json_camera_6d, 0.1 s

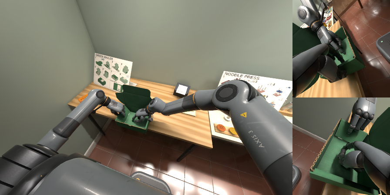R -35 180 704, 2 80 60, -90 -24 35, 0, tips 36 77 94, 29 110 121, 6 40 64, -13 38 60. L -185 126 702, 7 62 78, -99 -5 13, 11, tips 17 -28 123, 25 -68 124, 6 -44 70, -13 -41 62. Head 18 47. Camera 1453, 0 -68 -73
{"right": {"position": [-0.035, 0.180, 0.704], "rotation": [-0.426, 0.547, -0.721, -0.905, -0.239, 0.353], "gripper": 0.000, "thumb": [0.036, 0.077, 0.094], "index": [0.029, 0.110, 0.121], "middle": [0.006, 0.040, 0.064], "ring": [-0.013, 0.038, 0.060]}, "left": {"position": [-0.185, 0.126, 0.702], "rotation": [-0.122, 0.784, -0.609, -0.990, -0.055, 0.128], "gripper": 0.011, "thumb": [0.017, -0.028, 0.123], "index": [0.025, -0.068, 0.124], "middle": [0.006, -0.044, 0.070], "ring": [-0.013, -0.041, 0.062]}, "head": [0.312, 0.820]}

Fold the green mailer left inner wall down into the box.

{"right": {"position": [-0.030, 0.190, 0.709], "rotation": [-0.428, 0.549, -0.718, -0.901, -0.199, 0.385], "gripper": 0.000, "thumb": [0.036, 0.077, 0.094], "index": [0.027, 0.091, 0.124], "middle": [0.006, 0.040, 0.064], "ring": [-0.013, 0.038, 0.060]}, "left": {"position": [-0.188, 0.129, 0.709], "rotation": [-0.126, 0.786, -0.605, -0.992, -0.080, 0.103], "gripper": 0.010, "thumb": [0.017, -0.029, 0.123], "index": [0.025, -0.066, 0.124], "middle": [0.006, -0.044, 0.071], "ring": [-0.013, -0.040, 0.063]}, "head": [0.312, 0.820]}
